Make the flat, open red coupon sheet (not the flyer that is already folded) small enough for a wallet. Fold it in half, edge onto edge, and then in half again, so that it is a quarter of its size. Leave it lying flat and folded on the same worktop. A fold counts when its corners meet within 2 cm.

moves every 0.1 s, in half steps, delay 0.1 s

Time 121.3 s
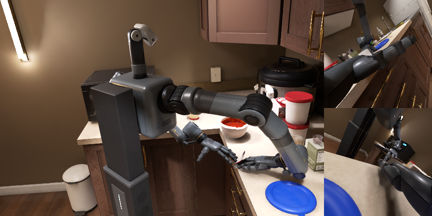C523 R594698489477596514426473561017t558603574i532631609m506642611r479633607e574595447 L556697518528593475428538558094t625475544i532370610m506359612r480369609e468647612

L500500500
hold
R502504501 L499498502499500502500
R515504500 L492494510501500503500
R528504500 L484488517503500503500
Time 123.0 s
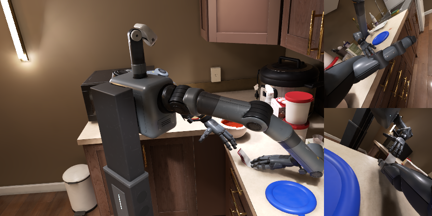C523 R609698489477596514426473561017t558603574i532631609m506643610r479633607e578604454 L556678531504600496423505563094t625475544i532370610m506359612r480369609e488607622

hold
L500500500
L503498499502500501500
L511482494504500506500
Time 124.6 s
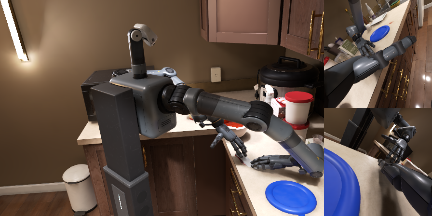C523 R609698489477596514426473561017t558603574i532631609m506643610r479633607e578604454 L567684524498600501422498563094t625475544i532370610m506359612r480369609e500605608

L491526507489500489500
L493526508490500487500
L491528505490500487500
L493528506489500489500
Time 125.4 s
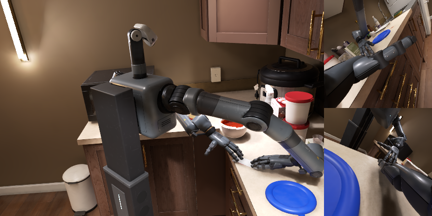C523 R609698489477596514426473561017t558603574i532631609m506643610r479633607e578604454 L564695526515598486424520562094t625475544i532370610m506359612r480369609e485627616

L497522501494500493500
L499514502497500497500
hold
Lr500501501
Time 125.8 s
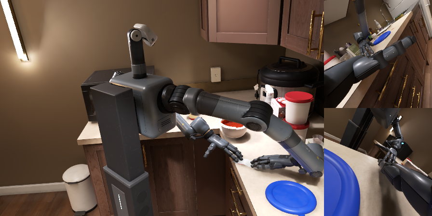C523 R609698489477596514426473561017t558603574i532631609m506642611r479633607e578604454 L564698526520596482425527561096t625475544i532368608m506357611r480368609e479635615

Lr500502502
hold
R503496499 Lr500503502
R505488498
R514484491
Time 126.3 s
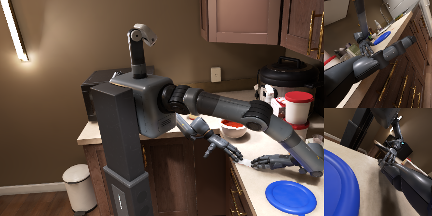C523 R610697488477596513426474562016t558603574i532630609m506641611r480632609e578604454 L564698526520596482425527561095t625475544i532368608m506358611r480369609e479635615

R523484481
R531488476
R534496473
R524510482500500504500 Lr500501501
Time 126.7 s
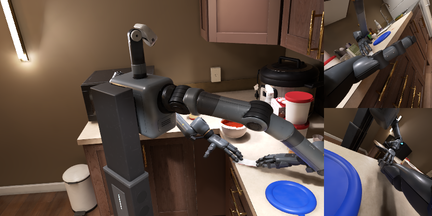C523 R615694484477597513426474562016t558603574i532630609m506641612r480631609e579604454 L564698526520596482425527561095t625475544i532369609m506358611r480369609e479635615

R507522494503500508500
R491520507506500507500
R484514513505502504500
R488506508
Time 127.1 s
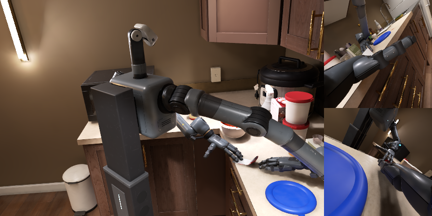C523 R616698484473595516427469561016t558603574i532630609m506641612r480631609e579612458 L564698526520596482425527561095t625475544i532369609m506358611r480369609e479635615

R497502503499500502500
hold
Lr500501500
hold
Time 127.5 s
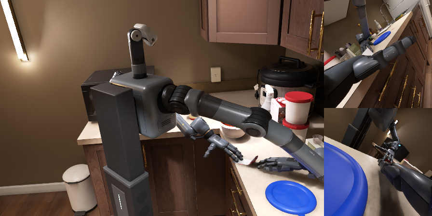C523 R615698485472595516428468561016t558603574i532630609m506641612r480631609e579612458 L564698526520596482425527561095t625475544i532369609m506358611r480369609e479635615

R497496501499500497500
R493488506492500488500
R489480511485498479500 Lr500501501
R483480515487498480500 Lr500501502
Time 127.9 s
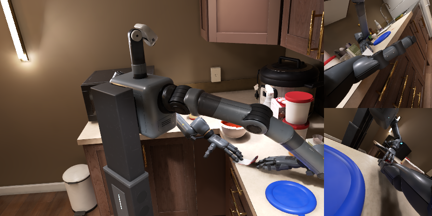C523 R614697485476596513426473562016t558603574i532630609m506641612r480631609e579608456 L564698526520596482425527561095t625475544i532368608m506358611r480369609e479635615

R481484516491498486500
R481492516
R483498515503500503500
R484504513510502513500e507508509 Lr500502501
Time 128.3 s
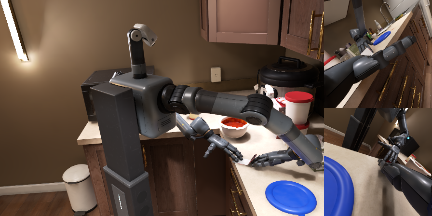C523 R610694489486599506423486562016t558603574i532630609m506641612r480631609e577596451 L564698526520596482425527561095t625475544i532368608m506358611r480369610e479635615

R485508511513502520500e507524516 Lr500501500
R484508513517502522500 Lr500499498
R482510512517502522500 Lr500499498
R481508514515500521500 Lr500500499
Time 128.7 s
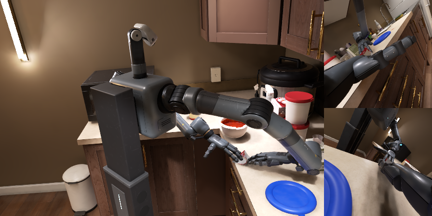C523 R606695491472595517428468561016t558603574i532630609m506641612r480631609e578601453 L564698526520596482425527561095t625475544i532369609m506358611r480368608e479635615

R481506514512500518500 Lr500501501
R483500515
R481496516
R481498514
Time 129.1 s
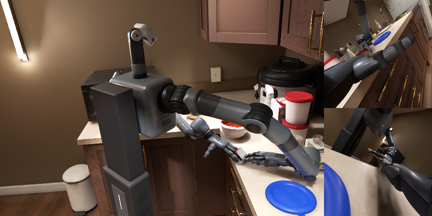C523 R602696495463590524431456558016t558603574i532630609m506641611r480631609e578607455 L564698526520596482425527561095t625475544i532368608m506358611r480369609e479635615

R484500513 Lr500501501
R484504513 Lr500501502
R487504512
hold
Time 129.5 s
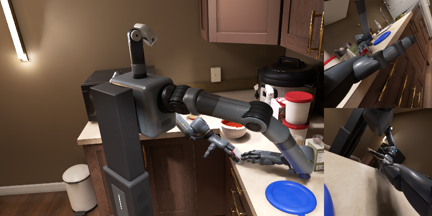C523 R598696498463590523431457558016t558603574i532630609m506641612r480631609e578604454 L564698526520596482425527561095t625475544i532368608m506358611r480369609e479635615

Lr500502501
Lr500503501
Lr500500499
R500502500 Lr500501499
R503508497
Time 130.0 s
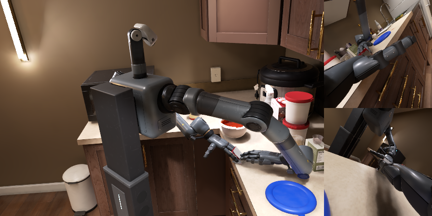C523 R598696498463590523431457558016t558603574i532630609m506640612r480631609e578604453 L564698526520596482425527561095t625475544i532369609m506358611r480369609e479635615

R507512494500500500500 Lr500501501
R509514493
R512508492 Lr500502503
R515496489497500497500 Lr500503503
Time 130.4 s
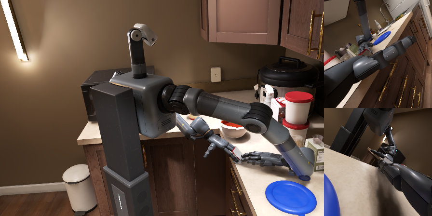C523 R599698497463590524432456558017t558603574i532630609m506642611r480631609e578607454 L564698526520596482425527561095t625475544i532369609m506358611r480369609e479635615

R518486488
R519480486496500494500 Lr500502502
R519480484496500494500 Lr500501501
R519480486496500494500
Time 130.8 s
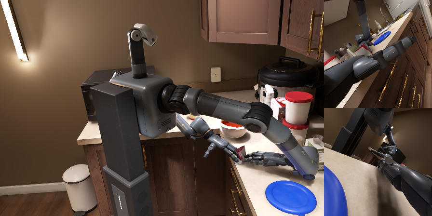C523 R602696494465591522430459559016t558603574i532630609m506641612r480631609e578605454 L564698526520596482425527561095t625475544i532369609m506358611r480370610e479635615

R518484488495500496500 Lr500500499
hold
Lr500500498
hold
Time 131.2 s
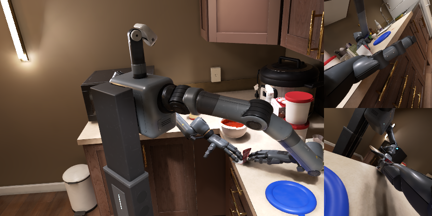C523 R606692492468593519429463560016t558603574i532630609m506641612r480631609e578602453 L564698526520596482425527561095t625475544i532369609m506358611r480369609e479635615

hold
R493498508 Lr500500501
R483494515
R478494517
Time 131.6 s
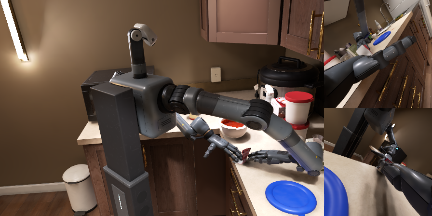C523 R605692492468593519429463560016t558603574i532630609m506641612r480631609e578602453 L564698526520596482425527561095t625475544i532368608m506358611r480369608e479635615

R478496517
R481498516 Lr500500501
R483498515 Lr500501502
R487504512
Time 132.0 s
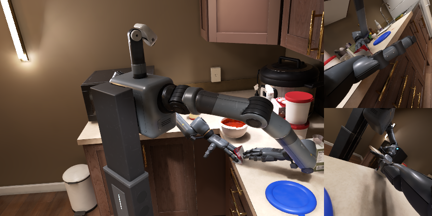C523 R601691496468593519429463560016t558603574i532630609m506641612r480631609e577599451 L564698526520596482425527561095t625475544i532368608m506358611r480369609e479635615

R491508507 Lr500502502
Lr500503502
Lr500503501
R500502500 Lr500499498
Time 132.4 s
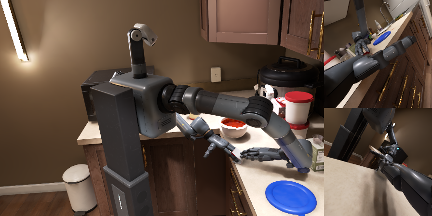C523 R598692498468593519429463560016t558603574i532630609m506641612r480631609e577599451 L564698526520596482425527561095t625475544i532368609m506358611r480369610e479635615

hold
Lr500500499
Lr500501500
R501504498 Lr500501501
R503510497
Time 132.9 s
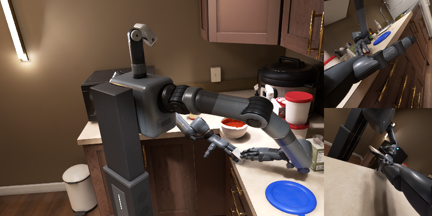C523 R598692498468593519429463560016t558603574i532630609m506641612r480631609e577599451 L564698526520596482425527561096t625475544i532368608m506358611r480369608e479635615

R506514496
R507516494 Lr500501501
R507514492 Lr500501502
R509514493
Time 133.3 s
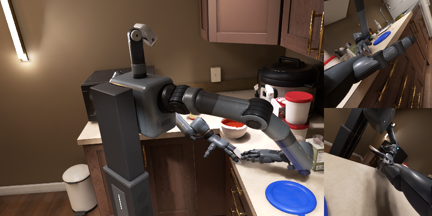C523 R599695497468593520429463560017t558603574i532630609m506642611r480631609e577601452 L564698526520596482425527561096t625475544i532368608m506358611r480369609e479635615

R509510495
Lr500502502
Lr500503501
Lr500500499
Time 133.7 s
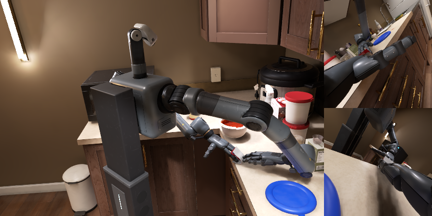C523 R601697496468593520429463560016t558603574i532630609m506641611r480631609e578603453 L564698526520596482425527561095t625475544i532368608m506358611r480369610e479635615

Lr500498497
R499496502 Lr500499498
R496486505
R493478506 Lr500501501
